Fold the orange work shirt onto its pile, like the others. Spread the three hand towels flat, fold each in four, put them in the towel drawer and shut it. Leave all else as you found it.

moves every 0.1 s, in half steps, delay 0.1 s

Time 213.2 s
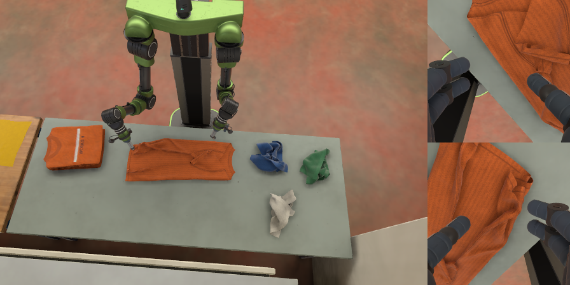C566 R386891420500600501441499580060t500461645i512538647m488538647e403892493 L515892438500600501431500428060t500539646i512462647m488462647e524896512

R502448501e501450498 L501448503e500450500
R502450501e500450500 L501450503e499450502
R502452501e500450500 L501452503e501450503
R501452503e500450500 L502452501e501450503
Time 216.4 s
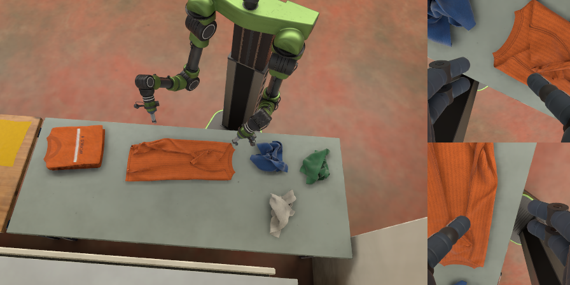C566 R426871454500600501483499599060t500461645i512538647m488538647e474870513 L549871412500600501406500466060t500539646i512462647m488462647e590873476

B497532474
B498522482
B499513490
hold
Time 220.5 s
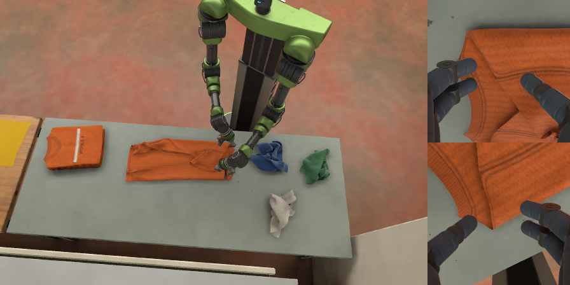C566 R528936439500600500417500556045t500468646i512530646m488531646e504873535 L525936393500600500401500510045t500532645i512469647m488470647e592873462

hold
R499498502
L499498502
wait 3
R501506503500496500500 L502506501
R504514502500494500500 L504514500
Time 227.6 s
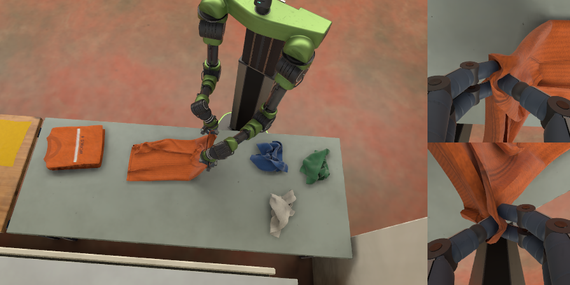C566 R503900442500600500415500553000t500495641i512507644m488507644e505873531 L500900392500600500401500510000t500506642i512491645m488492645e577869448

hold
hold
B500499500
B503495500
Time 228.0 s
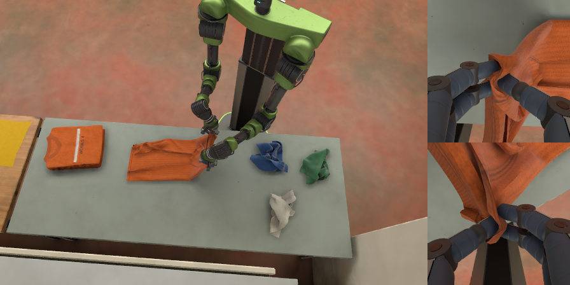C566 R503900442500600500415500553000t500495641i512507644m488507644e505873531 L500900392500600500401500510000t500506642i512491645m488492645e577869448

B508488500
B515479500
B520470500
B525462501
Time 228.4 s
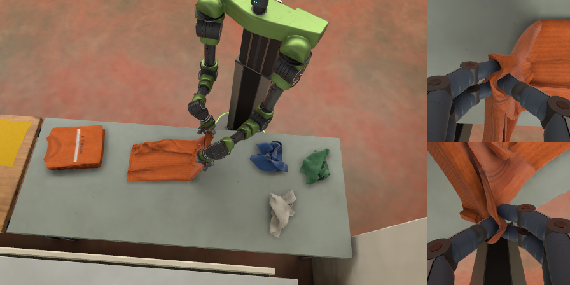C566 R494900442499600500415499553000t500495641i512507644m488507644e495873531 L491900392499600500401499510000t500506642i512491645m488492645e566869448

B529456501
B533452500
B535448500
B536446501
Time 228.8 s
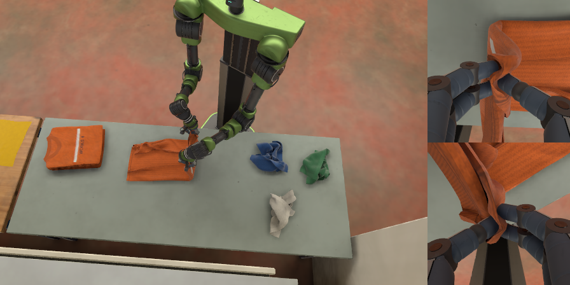C566 R468900442500600500415500553000t500495641i512507644m488507644e469873530 L465900392500600500401500510000t500506642i512491645m488492645e541869448

B537445501
B536446500
B535447500
B533451500
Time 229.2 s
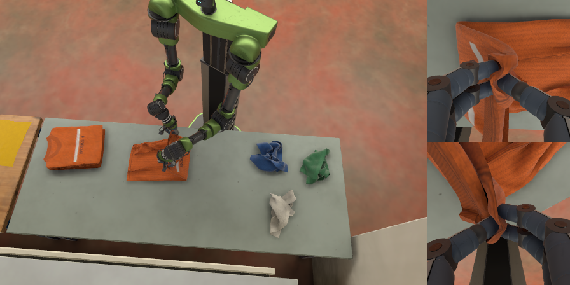C566 R439900441500600500415500553000t500495641i512507644m488507644e441873530 L436900391500600500400500510000t500506642i512491645m488492645e512869448

R504498502 B530455501
B525462501
B521469500
B516477500
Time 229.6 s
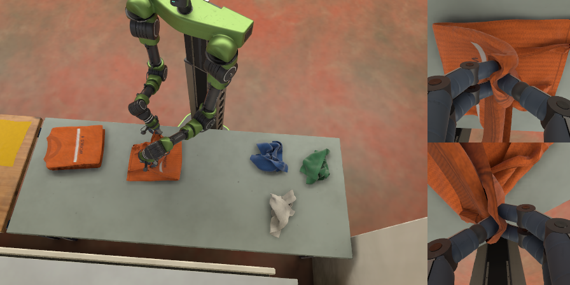C566 R417900441500600500415500553000t500495641i512507644m488507644e420873530 L415900391500600500400500510000t500506642i512491645m488492645e492869448

B510485500
B504493500
hold
hold
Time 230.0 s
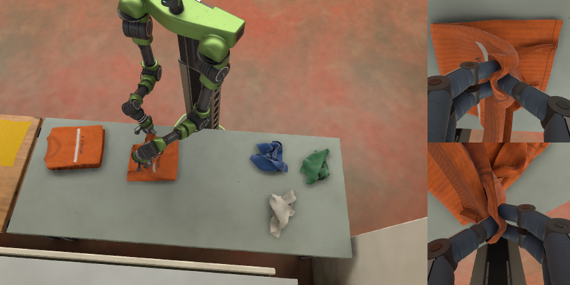C566 R413900441500600500415500553000t500495641i512507644m488507644e415873530 L410900391500600500400500510000t500506642i512491645m488492645e487869448

hold
hold
hold
hold
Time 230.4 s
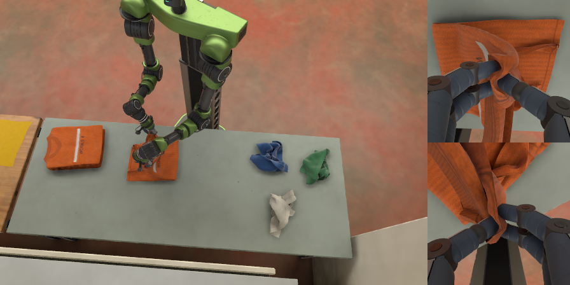C566 R413900441500600500415500553000t500495641i512507644m488507644e415873530 L411900391500600500400500510000t500506642i512491645m488492645e487869448

hold
hold
hold
hold
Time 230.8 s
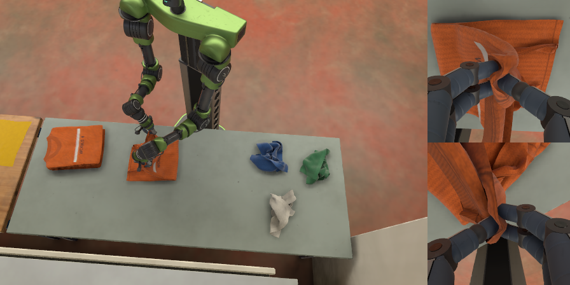C566 R413900441500600500415500553000t500495641i512507644m488507644e415873530 L411900391500600500400500510000t500506642i512491645m488492645e487869448

hold
hold
hold
R501498503e500508496 L501496503e497506496
Re498516492 Le496514495
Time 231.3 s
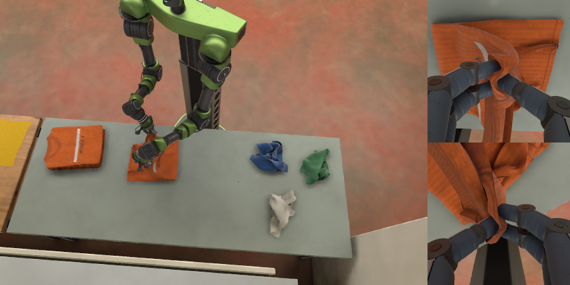C566 R413900441500600500415500553000t500495641i512507644m488507644e415874530 L410900391500600500400500510000t500506642i512491645m488492645e487869448

R502496501e498524487 Le492522493
R502496501e497532485 Le491528491
Re497538480 Le490534490
Re496544477 Le489538487
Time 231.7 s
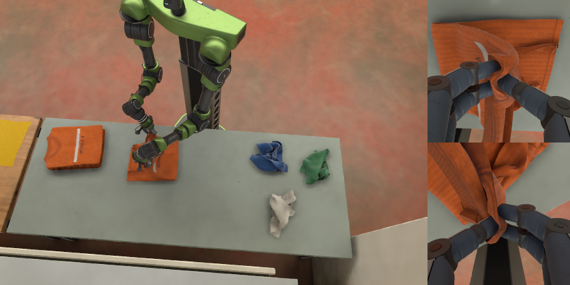C566 R413900441500600500415500553000t500495641i512507644m488507644e414879528 L410900391500600500400500510000t500506642i512491645m488492645e486874447

Re496546475 Le487540486
Re495548472 Le485540485
Re495548472 Le484540484
Re495546472 Le484538484
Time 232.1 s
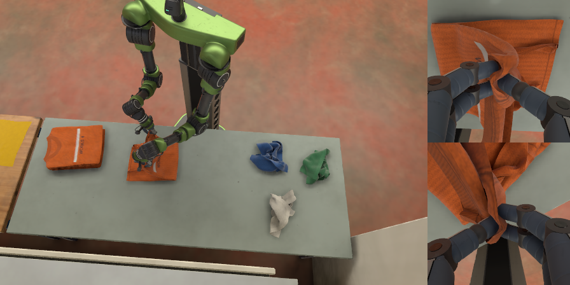C566 R413900441500600500415500553000t500495641i512507644m488507644e413887523 L410900391500600500400500510000t500506642i512491645m488492645e483881444

Re495540472 Le485534485
R501500503e496534475 L502498501e487530486
Re495528479 L502500501e488524489
Le493518492
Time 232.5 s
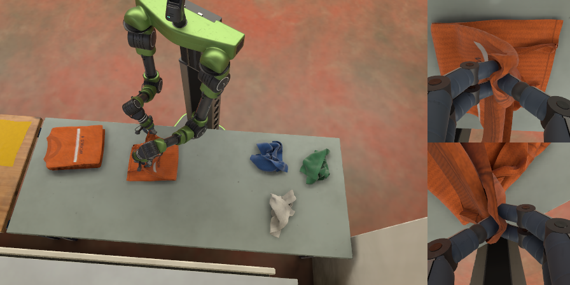C566 R413900441500600500415500553000t500495641i512507644m488507644e413894519 L410899391500600500400500510000t500506642i512491645m488492645e481887442

R502500501
hold
hold
R499502502 L499500502
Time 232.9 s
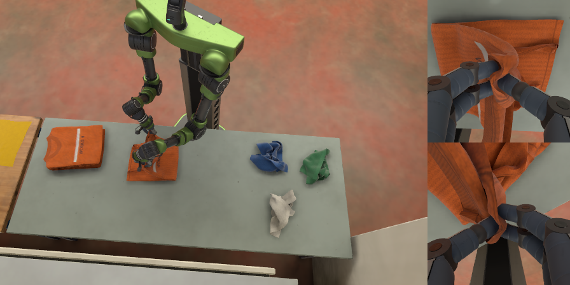C566 R413900441500600500415500553000t500495641i512507644m488507644e412895518 L411900391500600500400500510000t500506642i512491645m488492645e481888442

R491508504500500496500 L492508502498500495500
R482516504500502488500 L482516504500498488500
R468528505500502479500 L468528505497498480500
R456536506498504474500 L457538504497496473500
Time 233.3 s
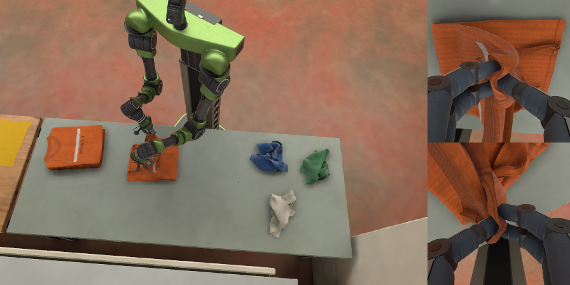C566 R411903441506600500415505553000t500495641i512507644m488507644e412895520 L408902391506600500401506509000t500506642i512491645m488492645e478887441

R451542507498504470500 L451544505496496470500
R450546509497504469500 L451546507496496470500i500516492
R452548508498504470500 L455548507496498470500
R458550507499504472500 L458552507495498472500
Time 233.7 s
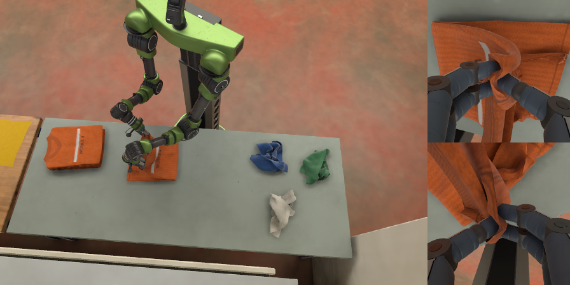C566 R402911442525597499419522555000t500495641i512507644m488507644e411895522 L399911392525597498403525506000t500506642i512491645m488492645e468883440

R463552505499504472500 L463554505497498473500
R468556505498502474500 L468558505497496476500
R468558505499502477500 L469558503497496476500
R470558504499502477500 L470560504496498477500
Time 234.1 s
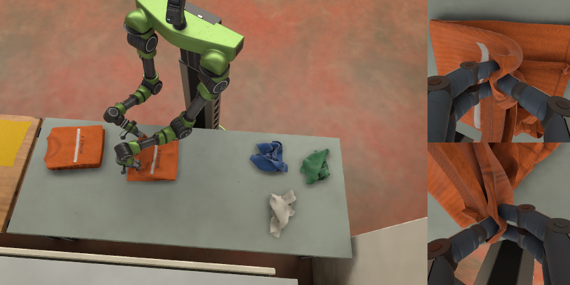C566 R396921443541591498425535556000t500495641i512507644m488507644e410895522 L393921393541591497409541504000t500506642i512491645m488492645e459877438

R475558504499504477500 L475560504496498477500
R477560504500504479500 L477562504495498479500
R482562504499502481500 L482562504496498482500
R485560503500502484500 L485562503498498483500
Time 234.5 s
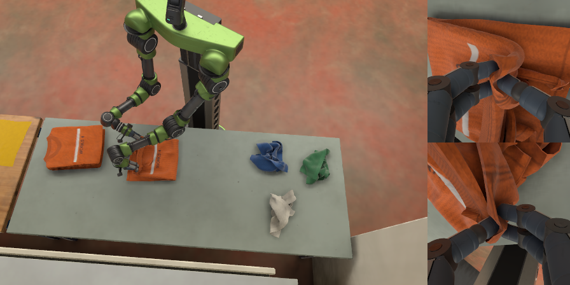C566 R391931443554584496432546557000t500495641i512507644m488507644e407895520 L389932393554584496416554502000t500506641i512491645m488492645e450870437

R489552503499502486500 L490552501499498486500
R492538502499502490500 L495540502499498490500
R496522503 L499522502498500495500
R501508503501500498500
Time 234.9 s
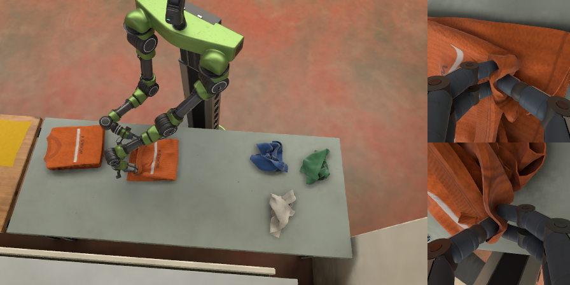C566 R389939444560580495436551558000t500495641i512507644m488507644e405895518 L387940394560580496420560501000t500506641i512491645m488492645e442861434

hold
hold
L504500500
hold
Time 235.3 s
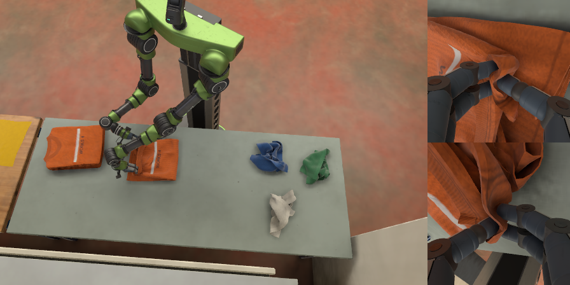C566 R390939444560580496436551558000t500495641i512507644m488507644e405895518 L387940394560580495420560501000t500506641i512491645m488492645e441861434

hold
R503498499
hold
hold
R503500499
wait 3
R497498501t500514493i500489495m500489495 L499498502t500486493i500514494m500514494
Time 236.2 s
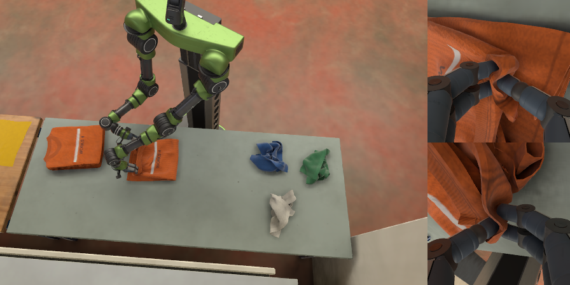C566 R390939443560580496436551558000t500495641i512507644m488507644e405895518 L387941394560580495420560501000t500506641i512491645m488492645e442861434

R493498501t500502499i500499499m500499499 L495498502t500498499i500504498m500504498
Rt500488503i500510502m500510502 L495498502t500511503i500493501m500492501
Rt500483504i500514502m500514503 Lt500516504i500488501m500487501
Rt500481504i500514502m500515503 Lt500517504i500487501m500486501
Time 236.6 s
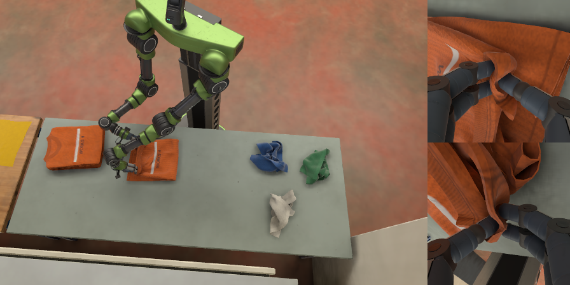C566 R388939443560580496436551558009t500487644i512513645m488513645e404895517 L386941394560580495420560501010t500513644i512486646m488487646e440858433

Rt500489502i500508501m500508501 Li500492501m500491501
Rt500497501 Lt500504501
Lt500499500i500500501m500499500
Li500501500
Li500501500
L506498501
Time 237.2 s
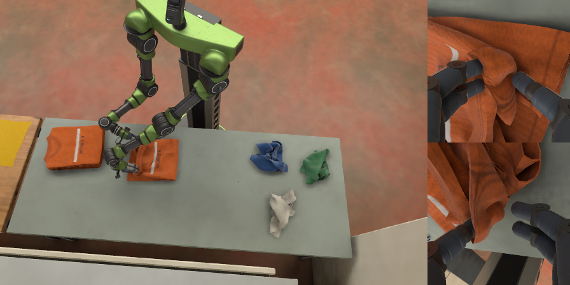C566 R388939443560580496436551558026t500478646i512521646m488521646e404895517 L386941394560580495420560501027t500522646i512479647m488479646e440858434

hold
hold
hold
hold
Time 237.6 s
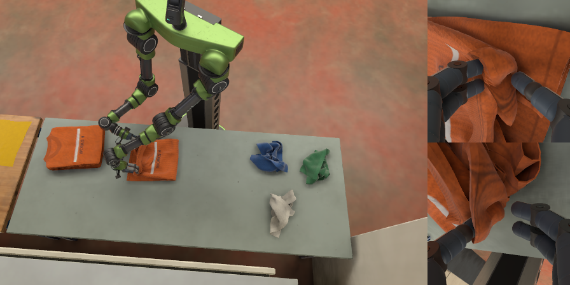C566 R388939443560580496436551558026t500478646i512521646m488521646e404895517 L386941394560580495420560501026t500522646i512479647m488479646e440859434

hold
R499500502501500507500 L500498500501500507500t500501500
R496500503500500516500t500499499i500501500m500501500 L497500501500500516500i500499500
R495502502500500525500 L497502501502500526500
R493504501502500533500t500498500i500502500 L496504503502500533500t500502500i500498500m500499500
R493506501502500538500m500501500 L493504501504500539500
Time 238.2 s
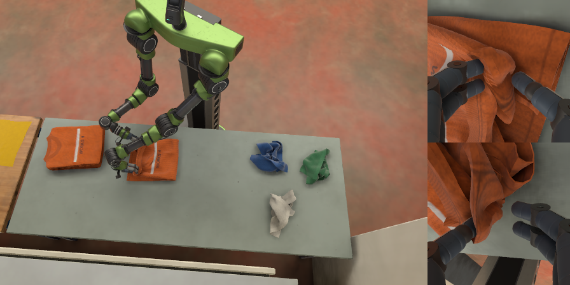C566 R387940444551586496431544558028t500477645i512522646m488522646e406895519 L385941394551586496414551501027t500523646i512478647m488478646e448868436

R487504502503500540500 L487504502503500540500
R472502501502500538500 L474504502503500536500m500499500
R456502501502500533500 L458502502501500532500
R443502501501500528500 L444502502501500528500
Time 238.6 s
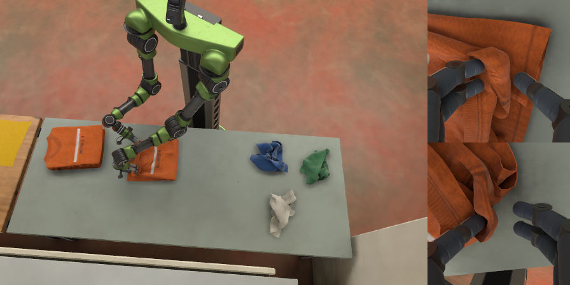C566 R383941444530595498423526559030t500476646i512523646m488523646e409895521 L381942394530595498405530502030t500524646i512477647m488477646e455875438

R440498501502500526500t500498500i500502500m500502500 L440498501502500526500t500502500i500498500m500498500
R451482503502500526500 L450482500502500526500
R465464501502500526500t500496500i500504500m500504500 L465462501502500526500t500503500i500496500m500496500
R481446501503500524500 L483448502502500526500t500503500
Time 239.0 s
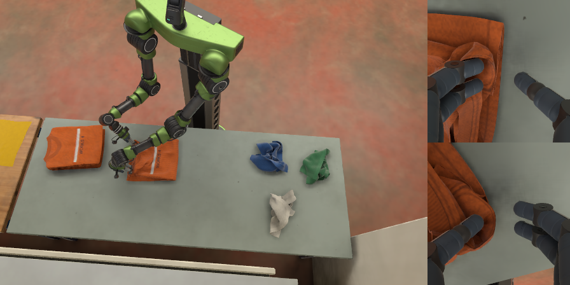C566 R372940444514599499420512559033t500474646i512524647m488524646e407895520 L370941394515599499401515502033t500526646i512476647m488476646e455874438

R495438502502500522500t500497500i500503500m500504500 L496438503501500523500t500503500i500497500m500496500
R510440503502500517500t500498500i500502500 L513440505502500517500i500498500
R525446504500500512500t500498500i500502500 L528444506501500510500t500502500i500498500
R536454506 L542452507502500505500
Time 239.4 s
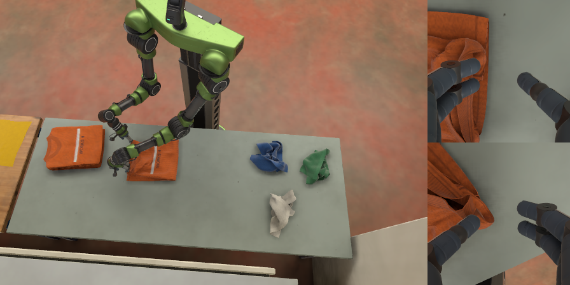C566 R371930444502600500419501559040t500471646i512528647m488528646e409895521 L369931395502600500400502502040t500529646i512472647m488472647e461879440

R545458506m500501500 L550456509m500499500
R547460505 L553458511
R549462506t500499500i500501500 L555460512i500499500
R549464506 L556462510
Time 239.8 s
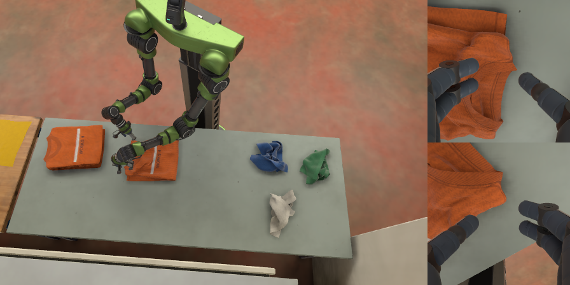C566 R379922445500600500419500559042t500470646i512529647m488529646e411895523 L378923396500600500400500502042t500530646i512471647m488471647e468884442

R549464506i500501500m500501500 L554462509t500501500m500499500
R547462505 L554460509
R547462505t500499500i500501500m500501500 L554460509i500499500m500499500
R548462508 L554460509
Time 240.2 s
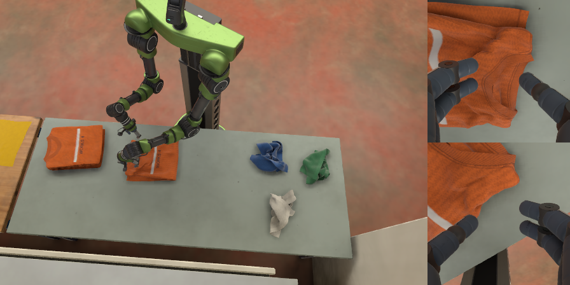C566 R387916446500600500419500559043t500469646i512529647m488530646e412896524 L387916398500600500400500502043t500531646i512471647m488470647e474887444

R546464507 L554462509
R540470506 L545466509
R530476503 L536476508
R519486503 L520486504
